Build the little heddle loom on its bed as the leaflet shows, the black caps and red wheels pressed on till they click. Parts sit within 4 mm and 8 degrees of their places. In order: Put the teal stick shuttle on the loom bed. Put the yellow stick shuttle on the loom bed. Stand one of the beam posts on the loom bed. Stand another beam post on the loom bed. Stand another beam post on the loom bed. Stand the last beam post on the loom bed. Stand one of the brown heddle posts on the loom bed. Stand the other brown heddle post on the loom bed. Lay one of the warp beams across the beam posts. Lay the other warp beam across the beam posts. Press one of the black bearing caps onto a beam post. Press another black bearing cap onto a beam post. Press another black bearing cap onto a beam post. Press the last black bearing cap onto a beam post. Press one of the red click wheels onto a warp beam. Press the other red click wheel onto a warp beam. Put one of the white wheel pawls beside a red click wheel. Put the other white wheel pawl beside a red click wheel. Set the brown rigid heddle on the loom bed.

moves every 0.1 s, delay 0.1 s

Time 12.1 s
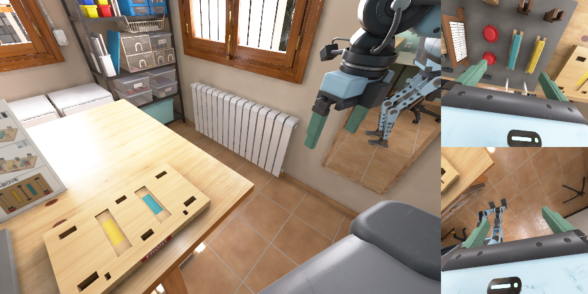C538 R557554329500600501590500544110e623510291 L367581256500600500568500573110e365537180 E474539

L500512499500500500477
L500526499499500499460e499502497
L499542499499499499460
L499551499499499499460
L500550498499499499464
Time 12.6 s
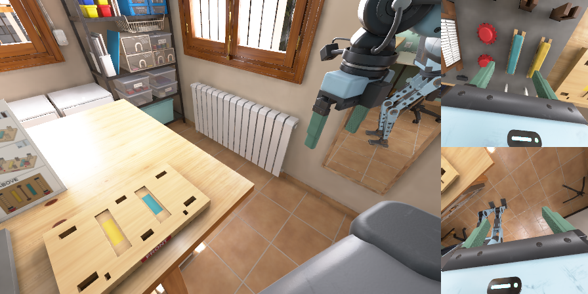C538 R557554329500600501590500544110e623510291 L367594255501600499568500574073e365538179 E474539

L500539500
L500522500
hold
hold
hold
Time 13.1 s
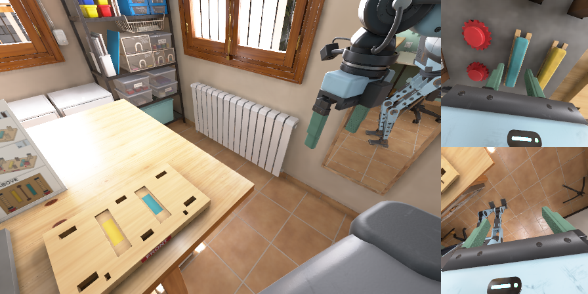C538 R557554329500600501590500544110e623510291 L367608255502600498567500574044e365542180 E474539

E502500
E518502
E546506
E581511
E611514
E628516
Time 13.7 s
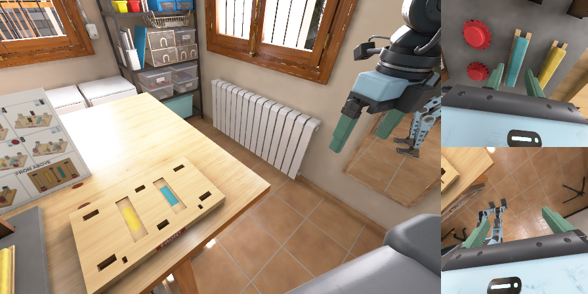C540 R571553319500600501595500530110e631509271 L372607276502600498578500563044e359542202 E483540

E630516
E615515
E587511
hold
hold
